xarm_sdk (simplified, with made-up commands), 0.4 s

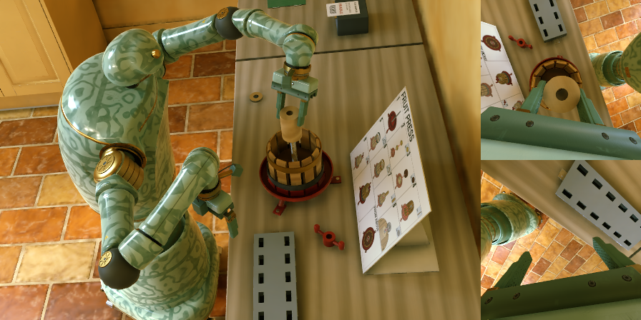R 362 -344 196, 0 0 -100, 78 -63 0, 110. L 549 -72 274, -19 -32 -93, -86 50 0, 53. Base. Camera 661 -1294 1489, -14 66 -74, 99 6 -13
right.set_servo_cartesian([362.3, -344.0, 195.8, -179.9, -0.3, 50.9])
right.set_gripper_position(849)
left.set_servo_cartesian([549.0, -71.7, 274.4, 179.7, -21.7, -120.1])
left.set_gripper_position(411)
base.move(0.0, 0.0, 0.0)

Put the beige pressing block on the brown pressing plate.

right.set_servo_cartesian([362.4, -343.7, 195.8, -179.8, -0.3, 50.9])
left.set_servo_cartesian([549.3, -71.0, 221.1, 179.7, -21.8, -120.1])
left.set_gripper_position(333)
base.move(0.2, 0.0, 0.0)
